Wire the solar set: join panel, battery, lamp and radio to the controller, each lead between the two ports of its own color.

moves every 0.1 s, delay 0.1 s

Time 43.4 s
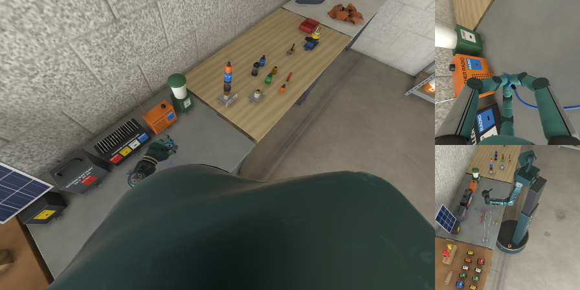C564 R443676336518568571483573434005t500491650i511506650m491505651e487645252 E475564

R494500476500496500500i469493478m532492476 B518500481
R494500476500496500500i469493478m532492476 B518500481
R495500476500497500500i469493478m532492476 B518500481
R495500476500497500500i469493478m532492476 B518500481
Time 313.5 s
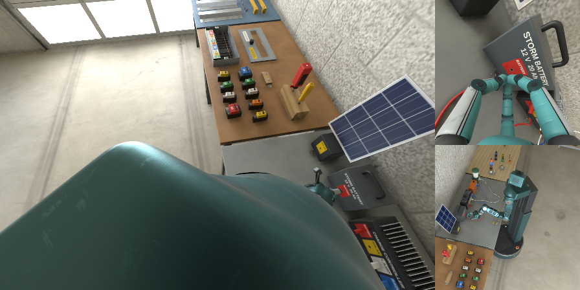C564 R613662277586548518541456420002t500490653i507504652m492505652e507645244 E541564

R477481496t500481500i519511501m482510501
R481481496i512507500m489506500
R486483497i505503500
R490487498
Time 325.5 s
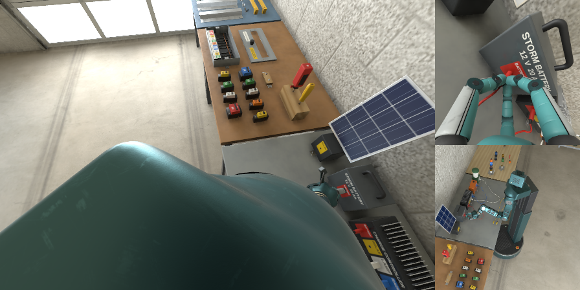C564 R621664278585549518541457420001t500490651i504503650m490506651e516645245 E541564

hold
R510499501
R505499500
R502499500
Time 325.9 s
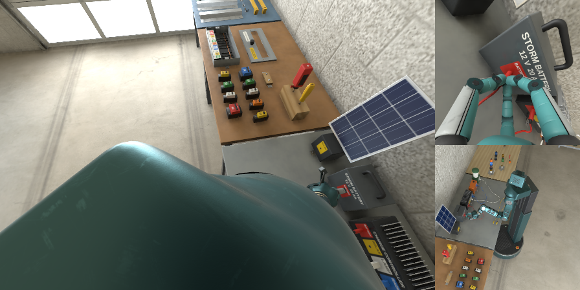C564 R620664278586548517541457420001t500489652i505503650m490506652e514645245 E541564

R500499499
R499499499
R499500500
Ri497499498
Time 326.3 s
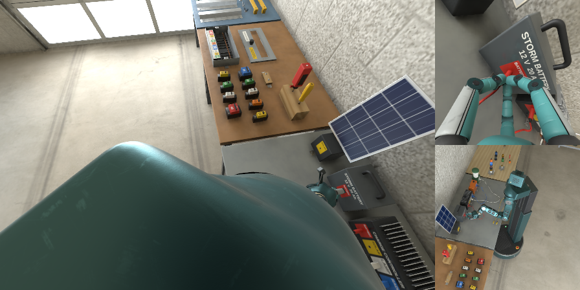C564 R619664277586547517540456420001t500489652i505503650m490506652e513645245 E541564

Rt500507497i496498498m508496496
Rt500504498i499500499m505497497
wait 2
Rt500502499i499500500m503499499
R500500500t500501500m501500500
Rt500499500i501500500m499501500
Rt500498500i501501500m498501500
Rt500498500i502501500m498501500
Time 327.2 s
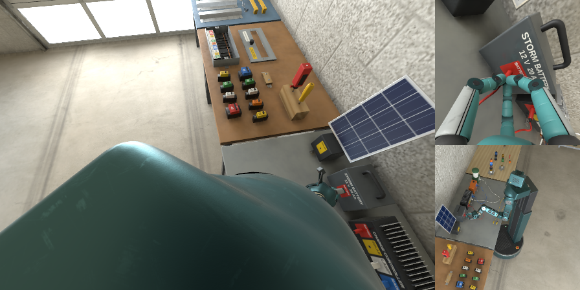C564 R619664278586547517540456420004t500488652i506503650m489506652e513645245 E541564

Rt500497500i503502500m497502500
Rt500492500i510506501m493504500
Ri510506502
hold
Ri504502501
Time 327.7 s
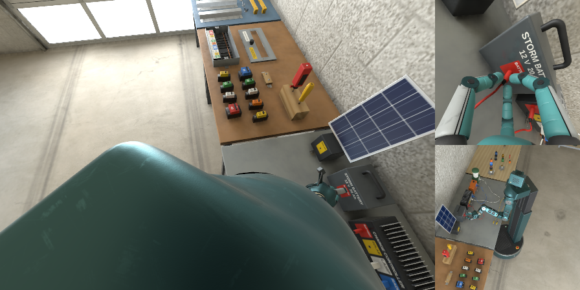C564 R619664278586547517540456420021t500480652i515509651m483510652e513645245 E541564

hold
R500499500i502501500
hold
R499499499
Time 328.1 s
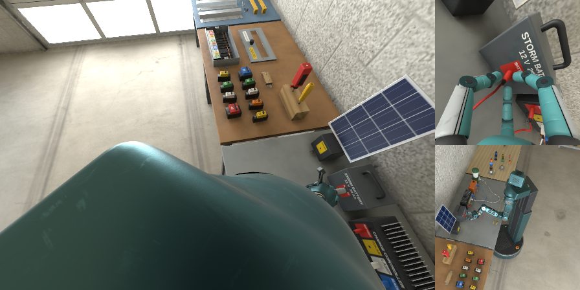C564 R619664278586547517540456420025t500479652i518510652m482510652e513645245 E541564

R498498499
R497498500
R495497499499500501500t500494500i505503500m495503500
R491496498499500502500t500491500i508504500m492505500
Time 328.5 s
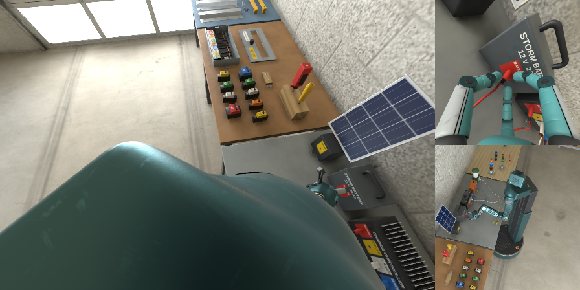C564 R617663277586548517540456420028t500478652i519511652m481511652e512645245 E541564

R488494496499500504500t500492500
R486492494499500506500
R485489493499500507500
R486488492499500506500
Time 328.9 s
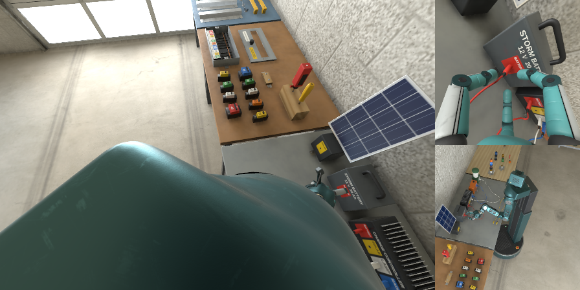C564 R612660275582554517544458420043t500470652i526515652m474515652e511645244 E541564

R489488492499500505500
R491490493499500505500
R494493496
R497497498
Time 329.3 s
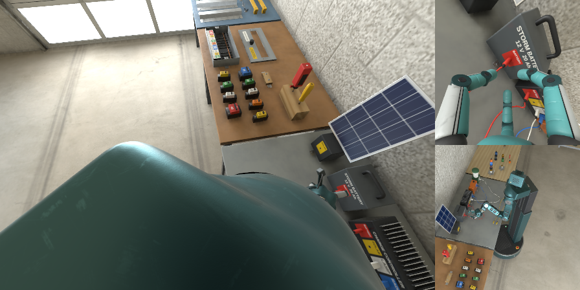C564 R608656272579559516546460421043t500470652i526515652m474515652e512645244 E541564

hold
hold
hold
R501497500
R500491500e501491500
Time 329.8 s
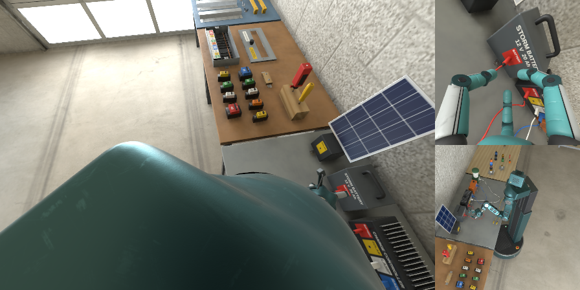C564 R608656272579560516546460421043t500470652i526515652m474515652e512645244 E541564

R500482500e501482500
R500476500e501477500
R500476500e502478500
R500479500e501479500
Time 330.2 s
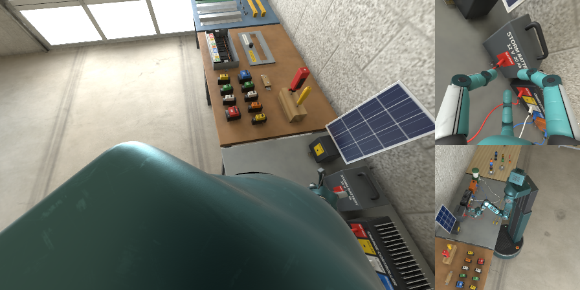C564 R608655272579559516546460421043t500470652i526515652m474515652e513645244 E541564

R500486500e498481500
hold
hold
hold
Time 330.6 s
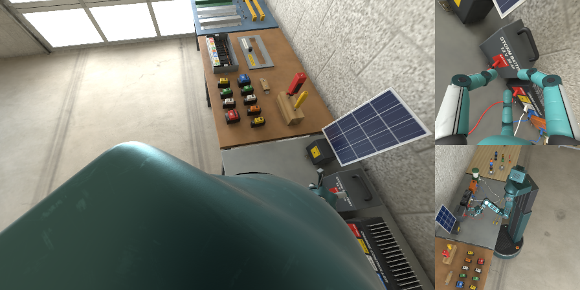C564 R608656272579560516546460421043t500470652i526515652m474515652e512645244 E541564

hold
hold
R494502509499497501500t500504500i497498500m503498500
R487506519498492501500t500505500m504498500
R479509528498487501500i497498500m504498500
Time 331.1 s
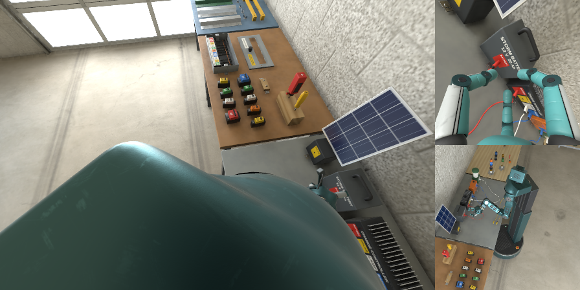C564 R606657274578560518549460423040t500472652i525514652m475514652e511645244 E541564

R474511534498484501500t500502499i498499499m503498499
R468513539498481502500t500505498i493496497m507496497
R464513542498479502500t500501500i499500500m501500500
R460513541498477502500t500503499i497498499m503498499
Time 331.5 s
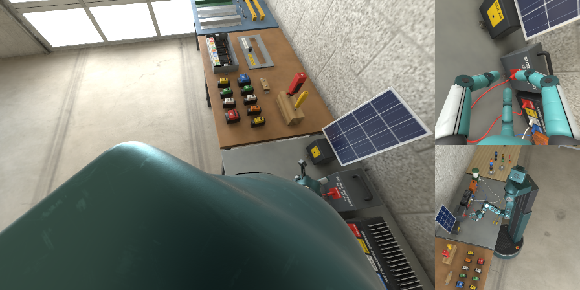C564 R595661289571562533566458437028t500477651i520511650m481511651e507645243 E541564

R458512539499477501500t500506499i493496498m507496498
R455511537500477501500t500498501i502501501m498501501
R453510536500476502500i504502502
R452508533500476502500
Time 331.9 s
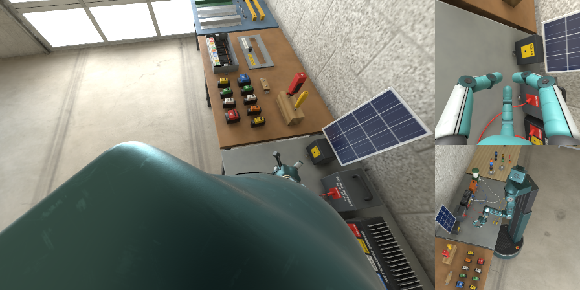C564 R576666306556564553583458462025t500478651i518510651m482510651e503645241 E541564

R450508530500476502500
R448507526501477502500
R447505523501476502500
R445504520502476502500
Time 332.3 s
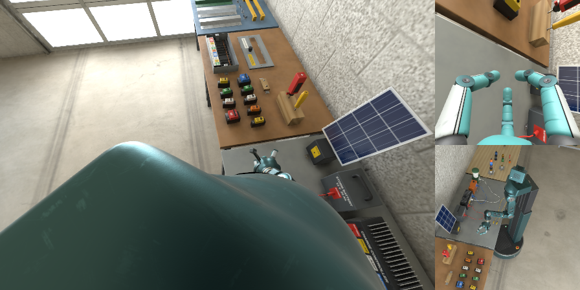C564 R555669318535565568591460491032t500475652i521512652m479512652e502645238 E541564

R444504517502476502500
R443503513502475502500
R443502510502475502500
R442501506503475502500
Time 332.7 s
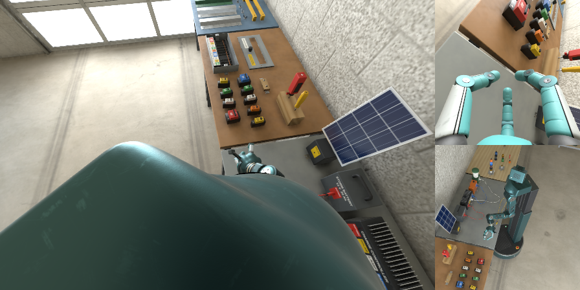C564 R531671325508564577590462522032t500475652i521512652m479512652e502644234 E541564

R441501502503475502500
R442500498503475502500
R442499495503475503500
R443499491503475503500
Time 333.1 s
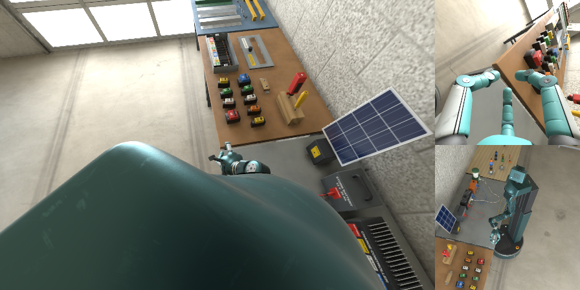C564 R503671325476560576576463553032t500475652i521512652m479512652e504644231 E541564

R443499488504474503500
R444498484504474503500
R445498482505474503500
R447497480505474503500
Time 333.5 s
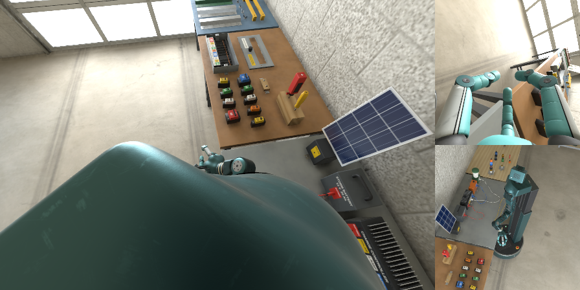C564 R482670319451555567557462573032t500475652i521512652m479512652e507644230 E541564

R451497479505475503500
R457497480505478503500
R464497483505481503500
R473497486504485502500
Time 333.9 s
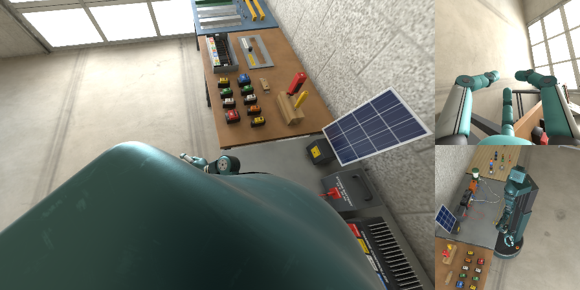C564 R460669310427548550530457585032t500475652i521512652m479512652e510644231 E541564

R480498490502489501500
R489499494501494501500
hold
hold
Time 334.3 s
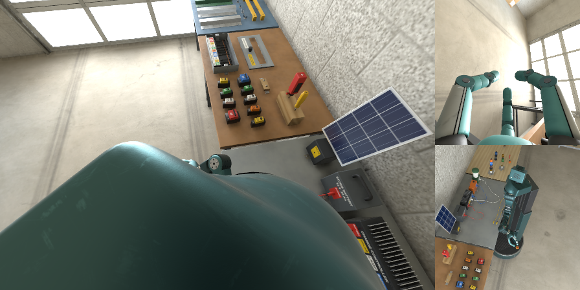C564 R454668306422546543522455587032t500475652i521512652m479512652e511644232 E541564

hold
B498500497
B490500490
B479500478
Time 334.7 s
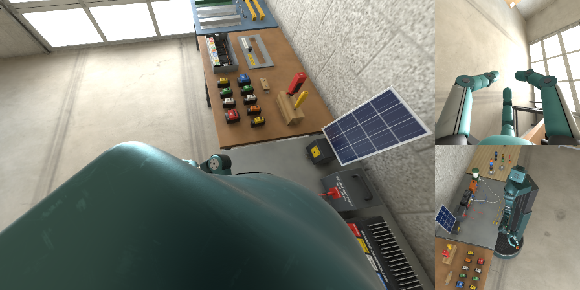C564 R454668306422545543522456587032t500475652i521512652m479512652e510644232 E541564

B468501465
R498499497 B458502453
R499499498 B448503444
B441503438
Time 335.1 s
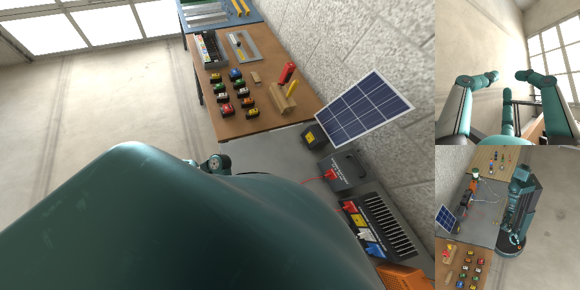C564 R454668307422545543522456587032t500475652i521512652m479512652e510644232 E541564

B435504433
B431505428
B429505425
B429505425
